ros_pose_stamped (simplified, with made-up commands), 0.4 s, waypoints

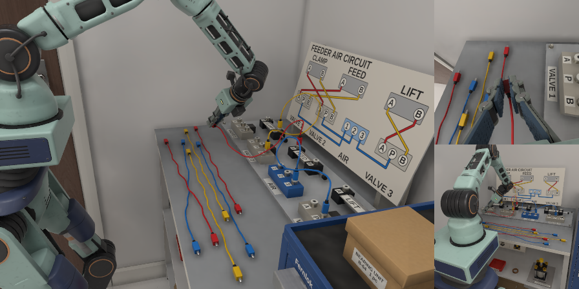R 536 256 84, -26 65 -72, 93 37 0, 12. Base. Camera 272 -794 504, 23 87 -43, 97 -25 2
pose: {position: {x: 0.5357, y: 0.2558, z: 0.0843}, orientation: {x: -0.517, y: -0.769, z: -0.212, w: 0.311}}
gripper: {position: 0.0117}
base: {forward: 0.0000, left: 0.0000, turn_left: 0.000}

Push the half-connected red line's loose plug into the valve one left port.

pose: {position: {x: 0.5560, y: 0.2781, z: 0.1460}, orientation: {x: -0.406, y: -0.888, z: -0.090, w: 0.198}}
gripper: {position: 0.0000}
base: {forward: -0.0001, left: -0.0002, turn_left: 0.000}
